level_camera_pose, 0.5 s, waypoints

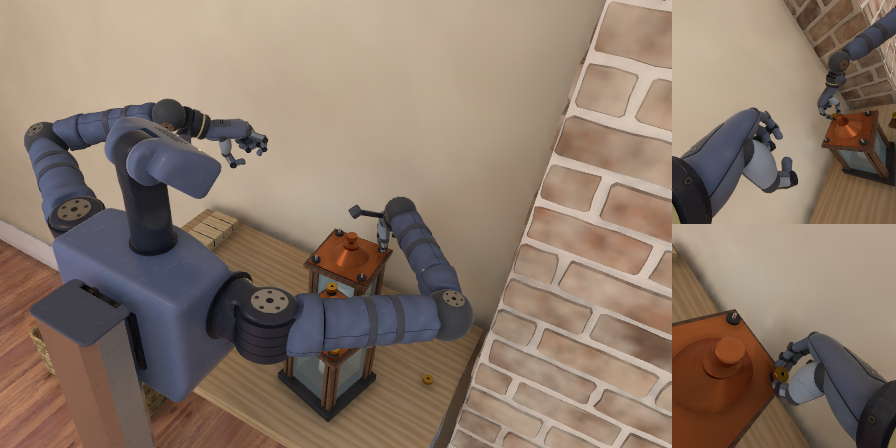R 190 921 1129, 0 100 6, 7 -6 100, 18, tips 15 30 124, 24 62 125, 6 64 125, -10 40 65, -21 39 59. L -151 713 1167, 46 88 11, -85 47 -22, 18, tips 17 -24 106, 17 -70 108, 6 -44 74, -10 -40 66, -21 -39 60. Base. Camera 1994, 4 61 79, 100 -7 0
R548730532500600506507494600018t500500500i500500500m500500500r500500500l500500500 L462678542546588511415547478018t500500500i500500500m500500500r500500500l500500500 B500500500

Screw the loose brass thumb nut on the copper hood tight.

R547730532501600506522494597001t504534485i497481493m499481491r500500495l501500496 Lt500501500l501500499
